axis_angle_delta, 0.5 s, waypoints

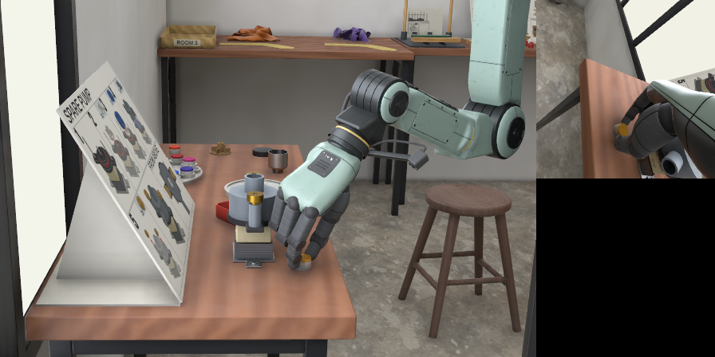R 378 309 23, 21 -15 -97, 56 83 0, 11, tips 19 35 149, 20 77 150, 8 52 90, -13 49 80. Base. Camera 331 1424 466, 9 -96 -28, -100 -10 2

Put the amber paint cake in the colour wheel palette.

position: 0.0 0.0 -0.1; gripper: 0.0; thumb: 0.1 1.1 -0.3; index: 0.2 -1.3 -0.4; middle: 0.0 0.0 -0.6; ring: 0.0 0.0 -0.4
base: 0.0 0.0 0.0
